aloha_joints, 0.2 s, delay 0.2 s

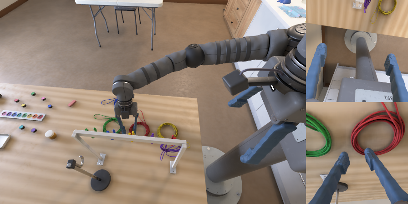R joints 73 8 -80 45 -113 88 -91, 661 3 38, -5 37 -93, -99 -14 0, 34. L joints 118 38 -75 124 -99 128 -133, 319 119 406, 0 0 -100, 0 -100 0, 124. Camera 506 287 707, 7 -58 -81, -99 -12 0
[2.054, 0.659, -1.316, 2.156, -1.730, 2.233, -2.318, 1.00, 1.279, 0.143, -1.399, 0.793, -1.964, 1.531, -1.590, 0.27]

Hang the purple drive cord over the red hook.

[2.054, 0.659, -1.315, 2.156, -1.730, 2.233, -2.317, 1.00, 1.251, 0.140, -1.403, 0.778, -1.973, 1.491, -1.565, 0.09]
